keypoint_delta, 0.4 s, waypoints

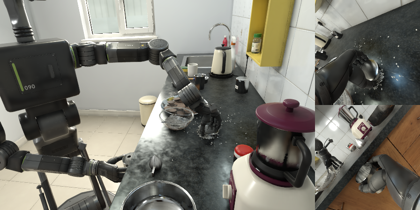R -138 556 655, 84 9 54, 54 0 -84, 68, tips 15 6 124, 21 88 126, 4 89 126, -12 90 122, -28 89 109. L 200 486 753, 2 100 1, -83 2 -56, 72, tips 15 -2 124, 22 -89 125, 4 -89 125, -13 -82 121, -28 -84 109. Camera 1410, -3 42 91, 100 6 0

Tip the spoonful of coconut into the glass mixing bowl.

R501500499507500489491500513t501522498i500488500m499494500r500496500l500500500 L489501460508500515492501485t501469498i499518499m500509499r500503499
